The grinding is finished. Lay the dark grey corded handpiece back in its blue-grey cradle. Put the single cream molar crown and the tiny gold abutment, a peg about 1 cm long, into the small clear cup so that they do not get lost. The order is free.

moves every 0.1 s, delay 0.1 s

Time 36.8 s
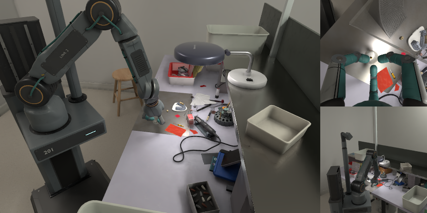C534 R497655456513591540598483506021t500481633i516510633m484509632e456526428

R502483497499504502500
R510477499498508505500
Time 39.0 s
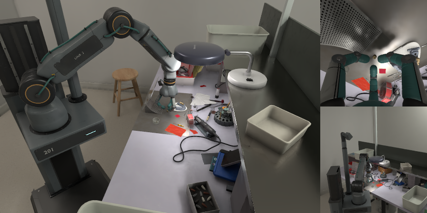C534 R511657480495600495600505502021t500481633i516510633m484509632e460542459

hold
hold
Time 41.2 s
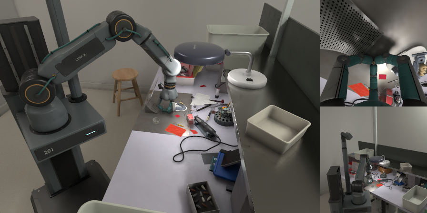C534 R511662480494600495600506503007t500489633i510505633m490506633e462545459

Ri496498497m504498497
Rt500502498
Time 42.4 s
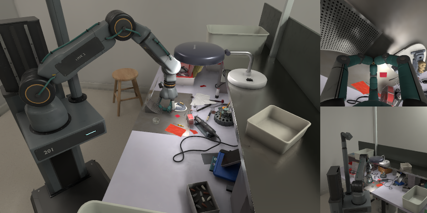C534 R511660480495600492600505496006t500489632i509505632m490505632e461544460

R502488496492514497500
R503490491493517495500
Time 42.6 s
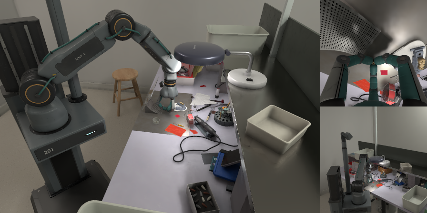C534 R511659480494599490600505492006t500489632i509505632m490505632e461544461

R503494484496518492500
R501495476503514490500
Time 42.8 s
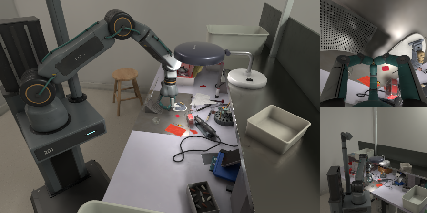C534 R512657479496599486598502482006t500489632i509505632m490505632e460543461

R498493469511508490500
R494489467517501492500
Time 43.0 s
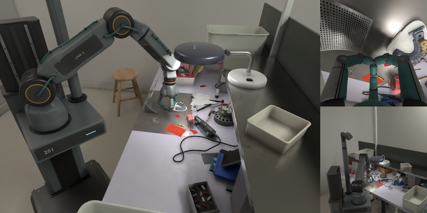C534 R512656476500599486596496473006t500489632i509505632m490505632e459541459

R492485467520496495500
R490484469520492497500
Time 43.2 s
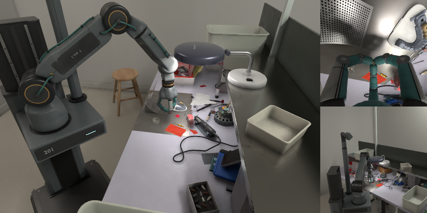C534 R512655470505600495595494470006t500489632i509505632m490505632e458535453

R488484471520490498500
R483486474519488498500
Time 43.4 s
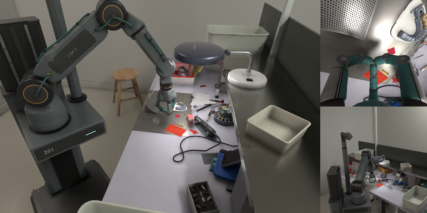C534 R510652465507600507596495473006t500489632i509505632m490505632e457530446

R478488477518486497500
R472492482516484494500
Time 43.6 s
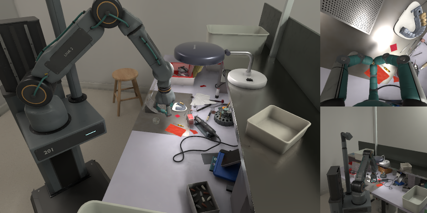C534 R507649460507597522598497481006t500489632i509505632m490505632e455526436

R469497486514484492500
R472506492510485490500
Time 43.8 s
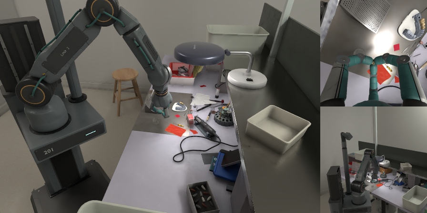C534 R504648458507595529599496488006t500489632i509505632m490505632e454524433

R478513496506487490500
R486516499503490492500
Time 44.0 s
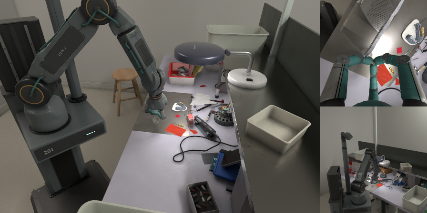C534 R498649456510592538599490498006t500489632i509505632m490505632e453523429

R493515501501493495500
R497510501500496497500
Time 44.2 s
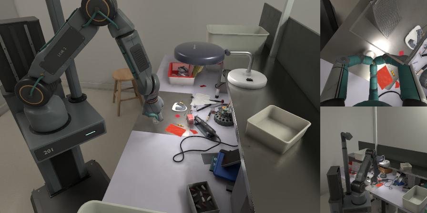C534 R496652456512591539599486502006t500489632i509505632m490505632e454524429

R499506501500498498500
hold
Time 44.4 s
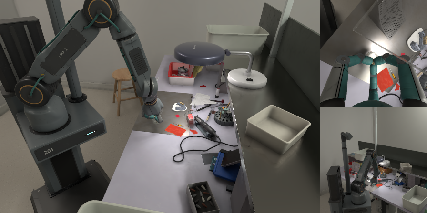C534 R495654456512591540599484505006t500489632i509505632m490505632e455525429

hold
hold
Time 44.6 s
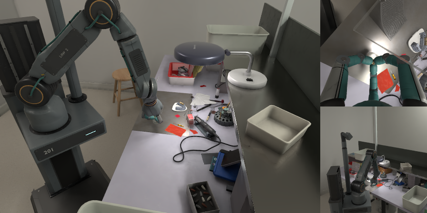C534 R495655457513591540598483506006t500489632i509505632m490505632e455525429

hold
Rt500501500i498499499m502499499
Rt500501500i499500500m501500500
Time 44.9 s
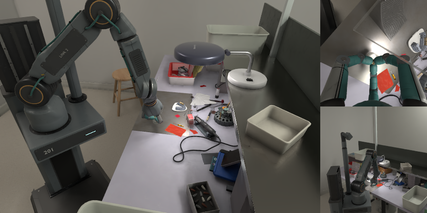C534 R495655457513591540598483506006t500489632i509505632m490505632e455526429

Rt500498500i502501500m498501500
Rt500496500i504502500m496502500
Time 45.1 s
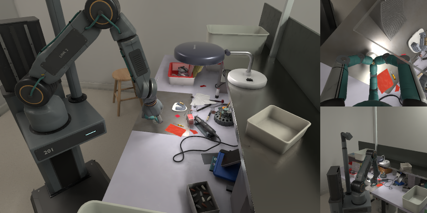C534 R495655457513591540598483506007t500489632i509505633m490505632e455526429

Rt500489500i510506499m491506499
Rt500482500i516509500m484510500
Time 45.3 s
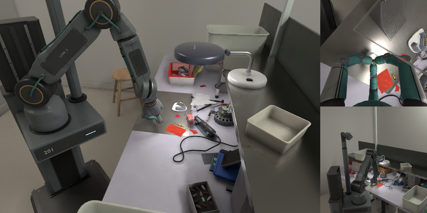C534 R495655457513591540598483506010t500487632i511506632m488506632e455526429

Rm487508500
hold
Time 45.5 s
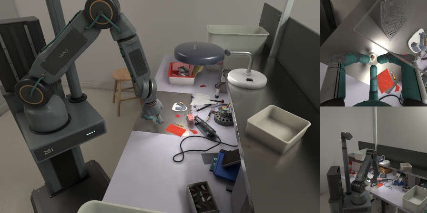C534 R495655457513591540598483506033t500475632i521512632m479512632e455525429

hold
hold
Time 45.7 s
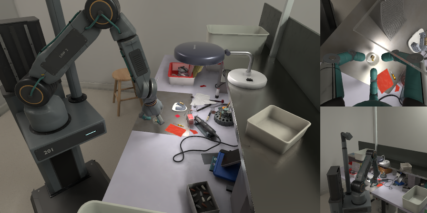C534 R495655457513591540598483506043t500470632i525514632m475515632e455525429

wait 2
R499496498
R498489496
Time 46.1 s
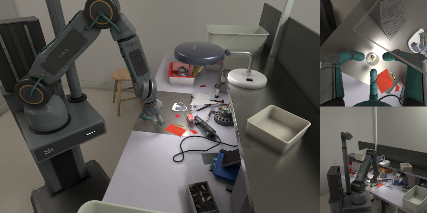C534 R495655457513591540598483506046t500469632i527515632m474515632e455525429

R499481493
R502474490
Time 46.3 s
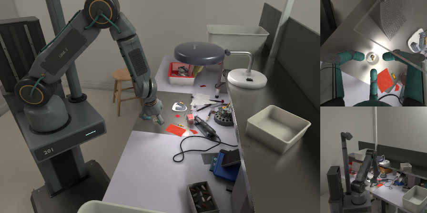C534 R495654456513591540598483506046t500469632i527515632m473515632e455525429

R506470488
R509469487
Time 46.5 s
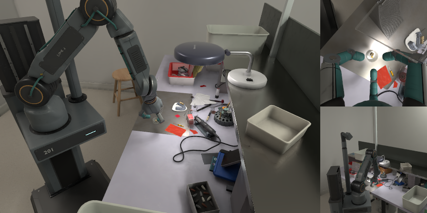C534 R496648454513591540598483506046t500469632i527515632m473515632e450521427

R510472488
R509478490
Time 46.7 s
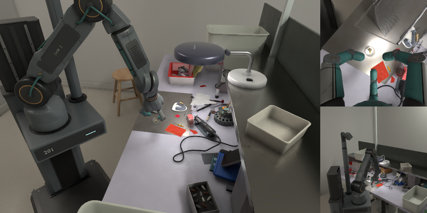C534 R497643452513591540598483506046t500469632i527515632m473515632e448518425

R506485493
hold
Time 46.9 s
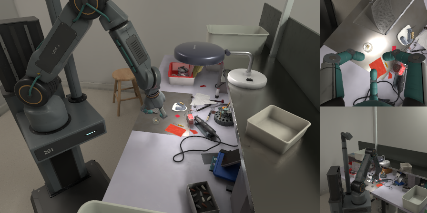C534 R499640451513591540598483506046t500469632i527515632m473515632e447517425

hold
hold
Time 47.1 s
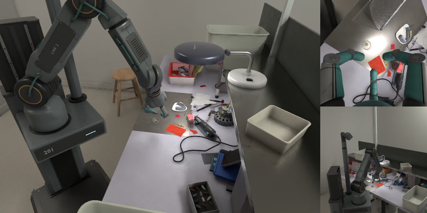C534 R499638450513591540598483506046t500469632i527515632m473515632e446517424

hold
hold
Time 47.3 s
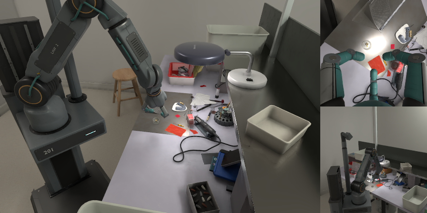C534 R500638450513591540598483506046t500469632i527515632m473515632e446517424

hold
R499499500
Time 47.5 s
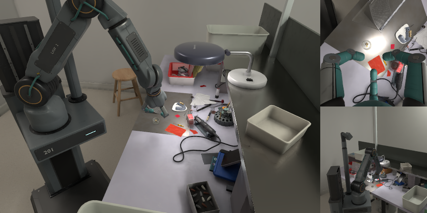C534 R499638450513591540598483506046t500469632i527515632m473515632e446517424

hold
hold
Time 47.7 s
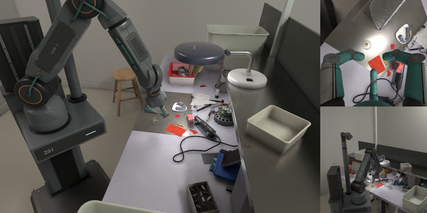C534 R499638450513591540598483506046t500469632i527515632m473515632e446517424

hold
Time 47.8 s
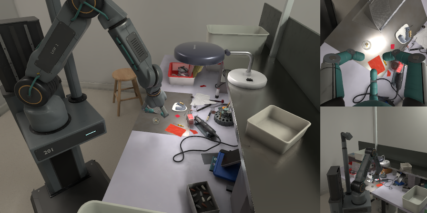C534 R499638450513591540598483506046t500469632i527515632m473515632e446517424

hold
R500499500
done
